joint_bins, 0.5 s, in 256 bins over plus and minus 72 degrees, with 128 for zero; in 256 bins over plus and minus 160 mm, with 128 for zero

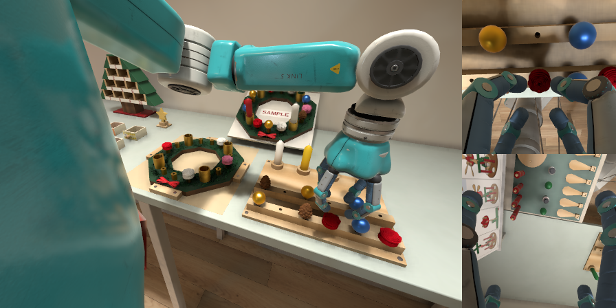R joints 101 56 -72 74 -74 104 133, 521 -255 407, 0 0 -100, 0 100 0, 126, tips 0 -73 123, 72 0 123, 0 72 123, -72 0 123. L joints 49 40 -56 105 -117 96 53, 413 180 72, -1 1 -100, 98 -22 -1, 35, tips 0 24 123, 24 0 123, 0 -25 123, -25 0 123. Torso joints 553. Base. Head 57 31. Camera 126 75 313, 47 72 -51, 83 -55 0

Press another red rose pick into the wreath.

128 128 128 128 128 128 128 255 128 128 128 128 128 128 128 128 128 128 128 128 124 125 123 121 122 120 125 71 128 128 128 128 128 128 128 128 128 128 128 128 128 128 128 128 128 128
